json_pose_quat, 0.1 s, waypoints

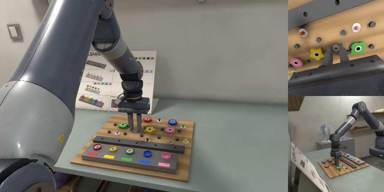R 604 15 21, 1 0 -100, 0 100 0, 19. Base. Camera -50 -216 417, 90 26 -36, 26 -96 -5
{"arm": {"position": [0.604, 0.015, 0.021], "rotation": [0.003, -0.002, 1.000, 0.000], "gripper": 0.019}, "base": [0.000, 0.000, 0.000]}

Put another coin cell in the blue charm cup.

{"arm": {"position": [0.601, 0.013, 0.047], "rotation": [0.001, -0.001, 1.000, 0.000], "gripper": 0.016}}
